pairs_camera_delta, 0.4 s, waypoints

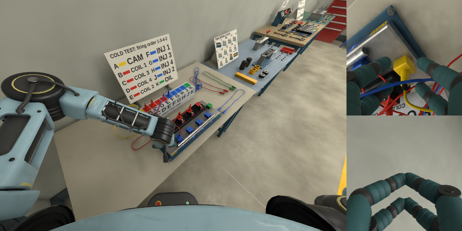R 158 -267 101, -62 -76 -19, 71 -44 -55, 0, tips 19 -3 129, 19 6 130, -19 5 130, -19 -5 130. L -43 132 564, -5 38 92, -99 8 -8, 30, tips 19 23 131, 19 -24 131, -19 -22 131, -19 23 131. Base. Head -2 52. Camera 1461, 0 -61 -79

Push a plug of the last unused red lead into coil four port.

R: position x=+0 y=+0 z=+0 rotation rx=+0.0 ry=+0.1 rz=+0.0 thumb thumb_x=+0 thumb_y=+26 thumb_z=-18 index index_x=+0 index_y=-40 index_z=-34 middle middle_x=+0 middle_y=-38 middle_z=-34 ring ring_x=+0 ring_y=+38 ring_z=-34 | L: position x=+9 y=-15 z=-88 rotation rx=+2.3 ry=+0.5 rz=-2.3 grip=+1 thumb thumb_x=+0 thumb_y=+0 thumb_z=+0 index index_x=+0 index_y=+0 index_z=+0 middle middle_x=+0 middle_y=-1 middle_z=+0 ring ring_x=+0 ring_y=+0 ring_z=+0 | base forward=+0 left=+0 turn_left=+0.0 | head pan=+0.1 tilt=+0.0
